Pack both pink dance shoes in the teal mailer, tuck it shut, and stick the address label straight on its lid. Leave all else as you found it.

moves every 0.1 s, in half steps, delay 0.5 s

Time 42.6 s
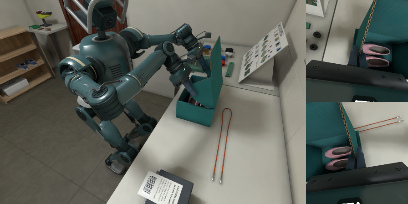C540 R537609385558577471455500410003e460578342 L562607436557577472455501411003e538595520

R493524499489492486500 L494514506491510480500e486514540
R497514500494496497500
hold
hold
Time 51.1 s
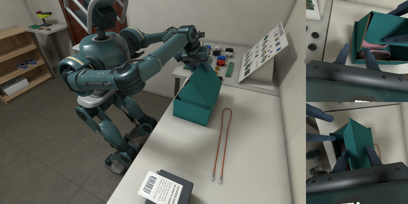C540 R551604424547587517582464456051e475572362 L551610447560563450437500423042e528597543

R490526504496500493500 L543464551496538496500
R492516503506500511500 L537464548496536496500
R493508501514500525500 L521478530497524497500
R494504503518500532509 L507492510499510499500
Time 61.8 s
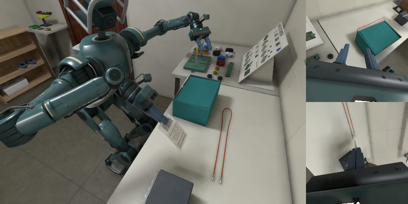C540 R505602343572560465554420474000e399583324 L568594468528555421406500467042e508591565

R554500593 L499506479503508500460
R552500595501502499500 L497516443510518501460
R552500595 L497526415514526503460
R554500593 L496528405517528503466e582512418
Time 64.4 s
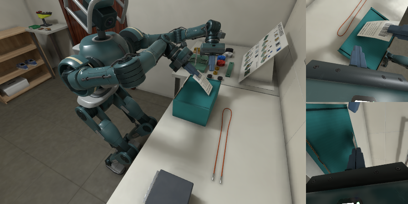C540 R544604413572557461550418473000e475568366 L566605429494574433400500509000e536594526

R492534503 L477514449
R496520501 L479520453
R499508501 L479524459
L482526465499500499500
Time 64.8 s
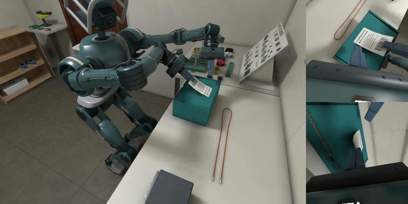C540 R540613416572557461550418473000e477572366 L563608421494574433400500509000e538595522

L483528469
L489530480
L494528492
L499518499
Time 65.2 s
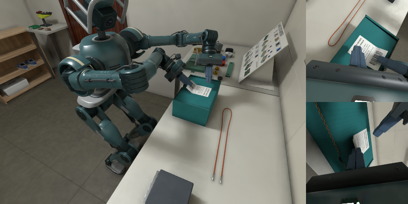C540 R539619416572557461550418473000e478575367 L558611411494575434400500509000e539596515

hold
hold
L500504500
L500506500
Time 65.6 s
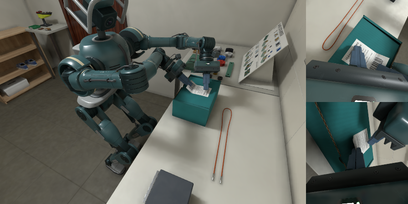C540 R539619416572557461550418473000e478575367 L555617406494574433400500509000e540599512

L500506500
hold
R500500500
hold
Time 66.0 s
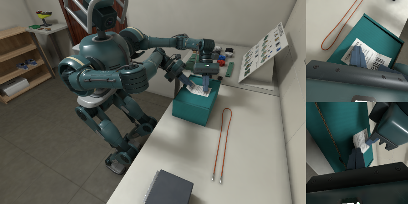C540 R539619416572557461550418473000e478575367 L555619405494574433400500509000e540600512

R500498500501500501512
hold
L501506499
hold
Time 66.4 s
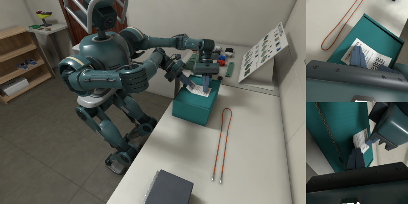C540 R539619416572557461550418473000e478575367 L555619406495574433400501509000e540600512

R494500503
R479492513
R462484518500498500500
R452478514500496500503e493474501
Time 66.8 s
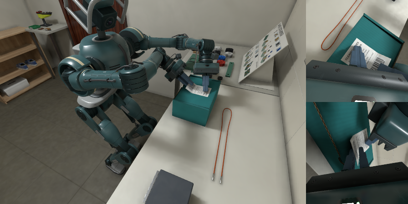C540 R539619416572558461551418472012e478575367 L555619406495574433400501509000e540600512

R449476497500494500511e482464487 L499504501
R449470466500490503500e460466449 L487490507
R449466435501484504509e435476412 L473478516
R446462418501480504500 L463482520
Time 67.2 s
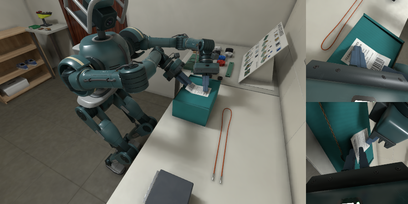C540 R536617418572558461551418472012e478574367 L555619406494574433400500509000e540600512

R446462415501480504509 L459502521
R448462417501480504500 L473520516
R450464422500482503500 L489526506
R466476449500488503500 L500518500
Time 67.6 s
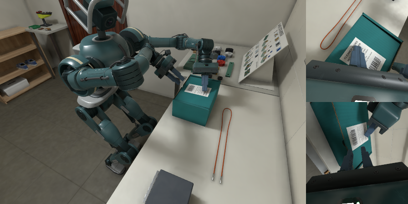C540 R526612415574558466553419476028e474568363 L554618406494574433400500509000e539600512

R489492480 L500508500
hold
L499504501e500494503
L487490507
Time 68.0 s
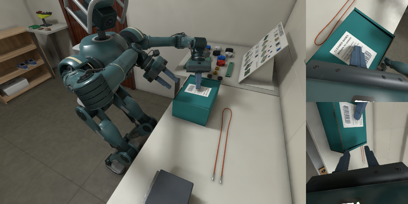C540 R513603395576561479559421484041e447567336 L547620410495574433400500508000e538600518

L475478514
L463482520
L459502524
L472518517
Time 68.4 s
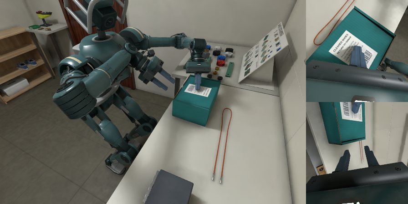C540 R511602393576562481560421485041e442568333 L547619410495574433400501509000e538600518

L489524506
R500500500 L499518499
hold
L500506500
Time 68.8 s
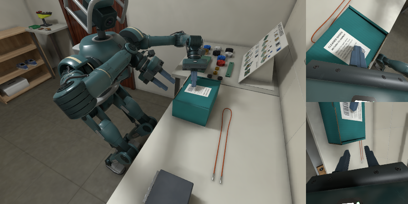C540 R511602393576562480560421485041e443568334 L541617413494574433400500509000e538598521

hold
hold
L509472517500496500540
L520442537497492500540
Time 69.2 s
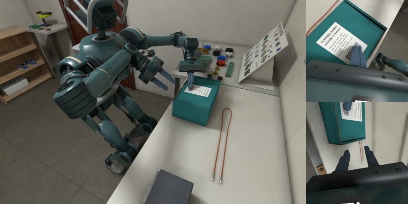C540 R511602393576562480560421485041e443568334 L539620415495574433400500509000e537600524

L533432564494488500540
L541450583494484500538
L548458596493480499500
L550460597492480500500
L548460596492480500500
L545462590494482500500
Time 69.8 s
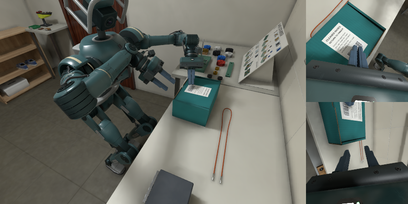C540 R511602393576562480560421485041e443568334 L541614418496573432400500506008e536598527

L528476557497488500500
L511492520
L503500500500500500500
hold
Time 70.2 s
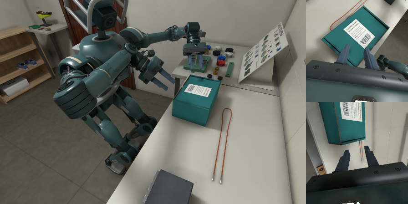C540 R511602393576562480560421485041e443568334 L550604437506569428400500493044e528595543

hold
hold
hold
hold
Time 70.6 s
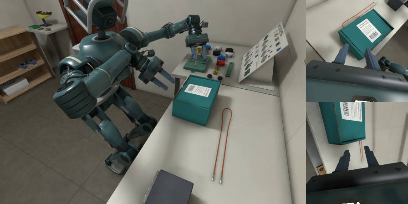C540 R511602393576562480560421485041e443568334 L556599449512567427401500484046e522594552

hold
hold
hold
hold
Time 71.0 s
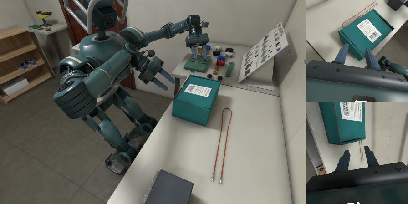C540 R511602393576562480560421485041e443568334 L556599449512567427401500484046e522594552

hold
hold
hold
hold
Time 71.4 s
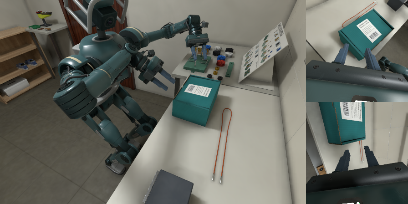C540 R511602393576562480560421485041e443568334 L556599449512567427401500484046e522594552

done
